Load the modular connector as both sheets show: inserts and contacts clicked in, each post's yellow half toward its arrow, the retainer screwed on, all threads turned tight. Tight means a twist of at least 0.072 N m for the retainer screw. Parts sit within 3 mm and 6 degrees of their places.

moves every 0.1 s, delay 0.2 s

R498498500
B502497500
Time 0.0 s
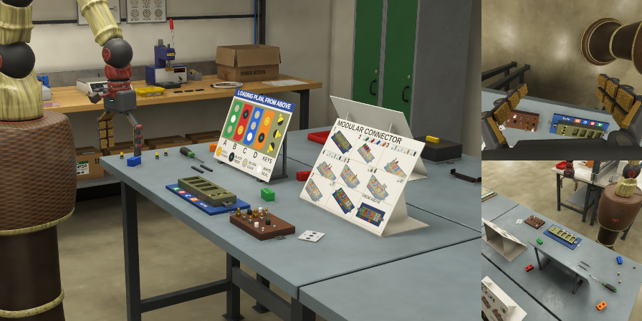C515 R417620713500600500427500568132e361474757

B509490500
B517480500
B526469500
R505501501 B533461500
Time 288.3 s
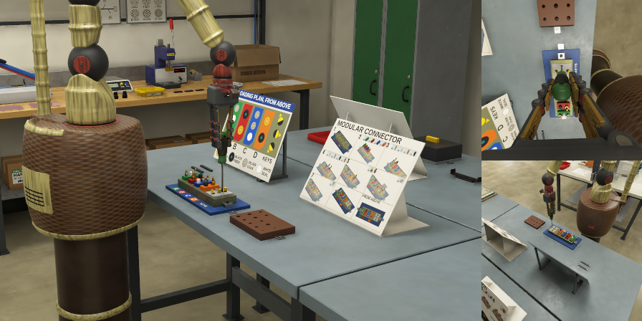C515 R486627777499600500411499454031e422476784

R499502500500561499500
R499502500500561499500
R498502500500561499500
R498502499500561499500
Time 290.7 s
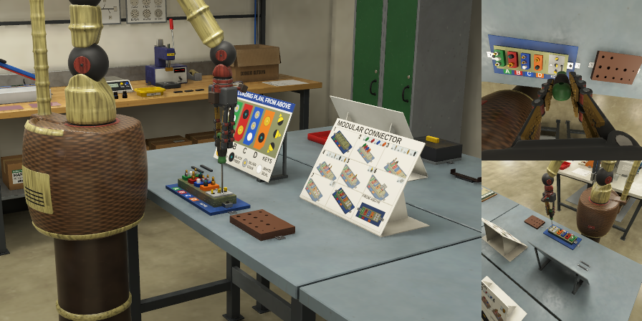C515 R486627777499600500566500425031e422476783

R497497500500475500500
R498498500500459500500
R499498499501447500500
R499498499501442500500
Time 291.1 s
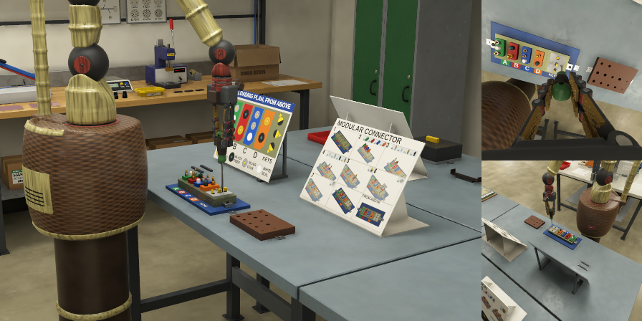C515 R485626777500600499582500443031e421475784

R498499500500441500500
R498498500500441500500
R498498500500440500500
R499498500500440500500
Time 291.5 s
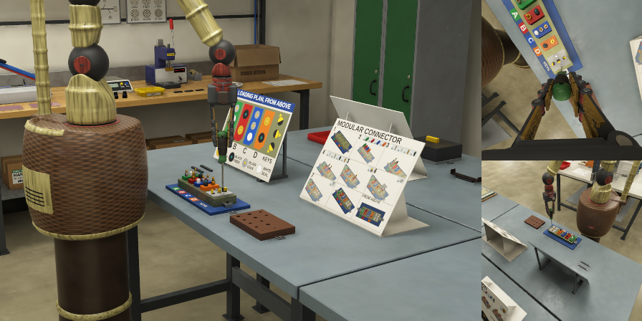C515 R486626777500600500598500521031e421475783

R499499500500440500500
R499498500500440500500
R499498500500440500500
R499498500500440500500
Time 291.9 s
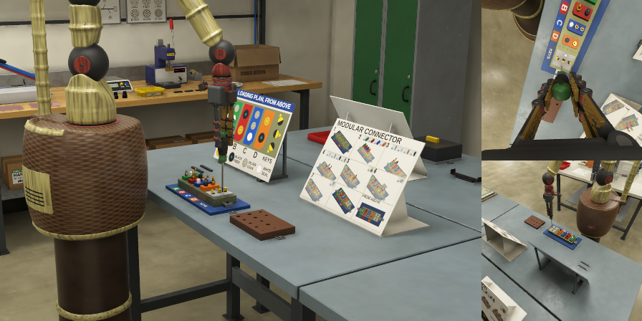C515 R486626777500600500548500588031e421475783

R499498500500440500500
R499498500500440500500
R498498501500440500500
R498498501500440500500
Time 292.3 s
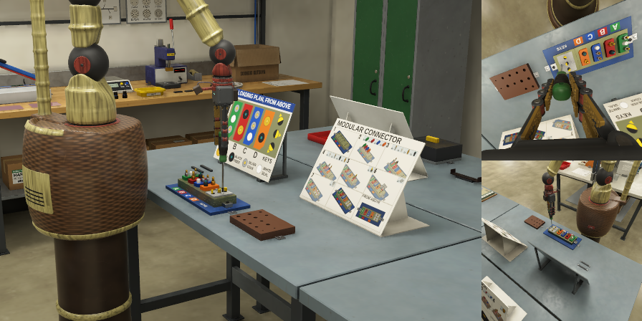C515 R486626777500600500465500594031e421475783

R498498500500440500500
R498498500500440500500
R498498500501441500500
R499498500501441500500
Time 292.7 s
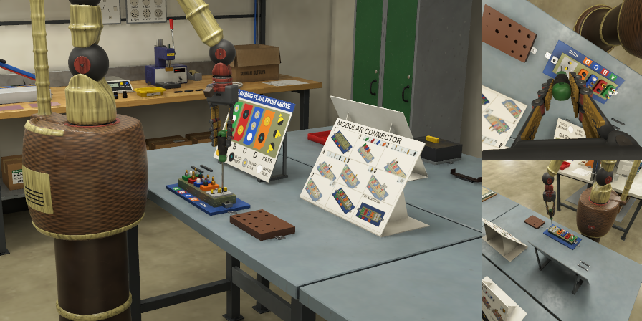C515 R486626777500600500406500535031e421475784

R499498500500442500500
R498498500500451500500
R498499500500465500500
R498501500500481500500
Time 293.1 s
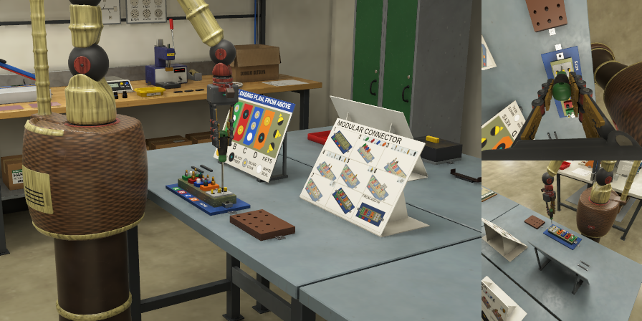C515 R486626777500600500411500454031e421475783

R498502500
R498503500
R499503500500500499500
hold
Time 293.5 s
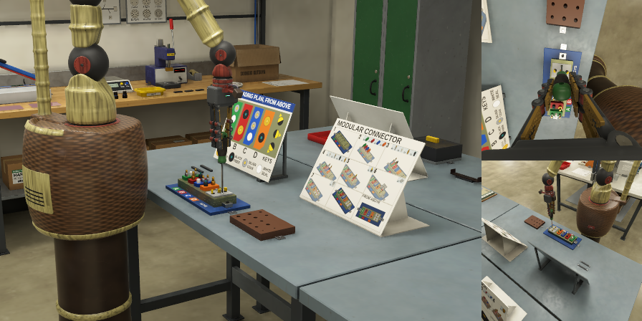C515 R486627777499600500424499435031e422475784

hold
R499502500500512499500
R499502500500526499500
R498502500500542499500
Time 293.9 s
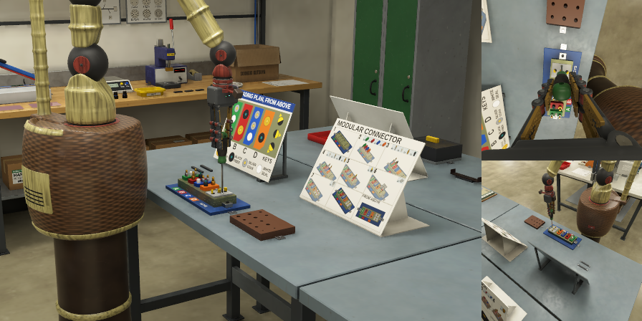C515 R486627777499600500424499435031e422475783

R498502500500553499500
R498502500500559499500
R498502500500560499500
R498502500500561499500
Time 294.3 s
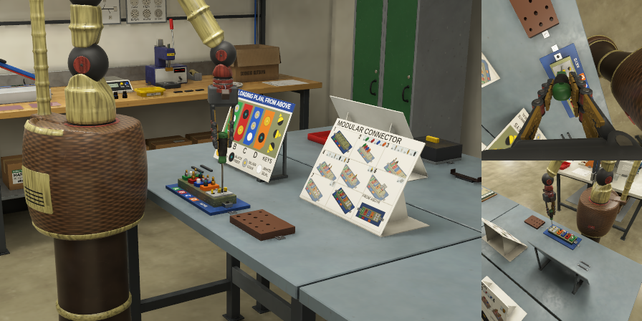C515 R486627777499600500400499492031e423475783

R498502499500561499500
R498502499500561499500
R498502500500561499500
R498502500499561499500
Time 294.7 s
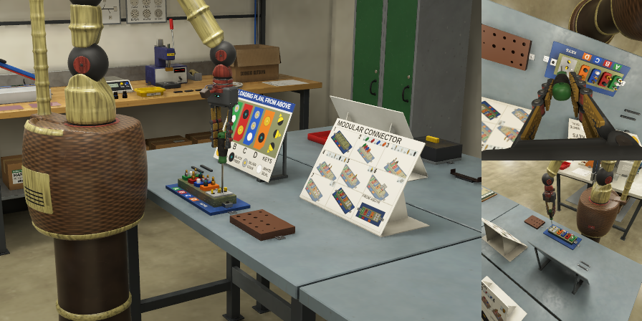C515 R486627777499600500428499570031e423475783

R498502500499561499500
R498502499500561499500
R498502499500561499500
R498502500500561499500e499504500
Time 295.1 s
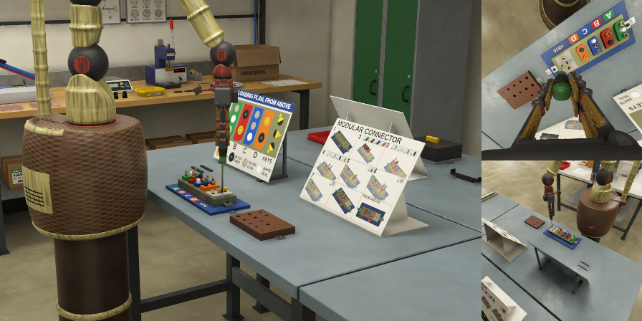C515 R486627777499600500506500600031e423475783

R498502500499561499500
R497502500499561499500
R497503500499561499500
R498503500500561499500
